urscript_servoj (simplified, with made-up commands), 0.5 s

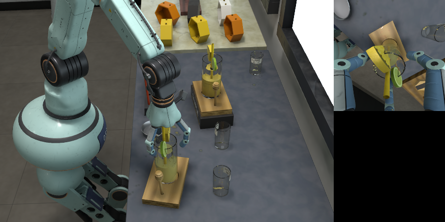R joints 45 11 111 8 53 20, 295 -297 168, 0 1 -100, 34 -94 -1, 85, tips 0 -51 146, 43 25 146, -44 25 146. Torso joints 272. Base. Camera 306 -1176 997, 0 78 -63, 100 -3 -4
servoj([0.7908, 0.1933, 1.9447, 0.1348, 0.9185, 0.3560])
rq_move(102)
set_thumb([0.000, -0.051, 0.146])
set_index([0.043, 0.025, 0.146])
set_middle([-0.044, 0.025, 0.146])
set_torso([0.272])
set_base([0.000, 0.000, 0.0000])

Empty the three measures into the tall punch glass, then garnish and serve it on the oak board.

servoj([0.8100, 0.0994, 1.8271, 0.1203, 1.1303, 0.3677])
rq_move(83)
set_thumb([0.000, -0.058, 0.146])
set_index([0.050, 0.029, 0.146])
set_middle([-0.050, 0.029, 0.146])
set_base([0.000, 0.000, -0.0001])
